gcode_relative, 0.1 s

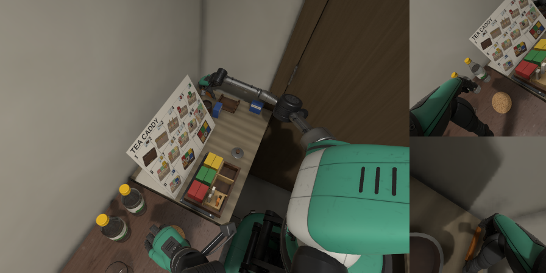R 678 -559 13, -8 -25 -96, 95 -31 0, 65, tips 15 -8 124, 15 99 126, 6 43 74, -10 40 66, -22 39 59. L 430 205 220, 0 0 -100, -96 27 0, 96, tips 15 12 123, 21 -106 124, 4 -106 125, -13 -107 122, -28 -104 102. Base. Camera 346 254 848, 21 -53 -82, -90 -42 4

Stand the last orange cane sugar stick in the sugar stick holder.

T1 G91 G1 X0.0 Y0.0 Z0.0 A0.0 B0.0 C0.0 S56.7
T1 M100 (thumb) 0.0 3.0 0.0
T1 M100 (index) 0.0 -2.3 -0.1
